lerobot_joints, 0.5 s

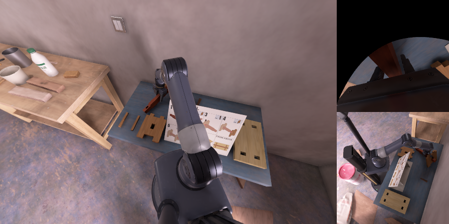R joints -2 72 53 10 60 57, 638 51 54, -8 14 -99, -87 -49 0, 45. Torso joints 573. Base. Camera 10 136 806, 53 -14 -83, -25 -97 0
{"j1.pos": -1.8, "j2.pos": 71.6, "j3.pos": 53.0, "j4.pos": 9.7, "j5.pos": 60.0, "j6.pos": 57.2, "grip.pos": 41, "t1.pos": 573.3, "forward.pos": 0.0, "left.pos": 0.0, "turn_left.pos": 0.0}

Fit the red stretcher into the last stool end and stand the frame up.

{"j1.pos": -1.8, "j2.pos": 71.7, "j3.pos": 52.9, "j4.pos": 9.7, "j5.pos": 60.2, "j6.pos": 57.2, "grip.pos": 12, "t1.pos": 573.3, "forward.pos": 0.0, "left.pos": -0.2, "turn_left.pos": 0.0}
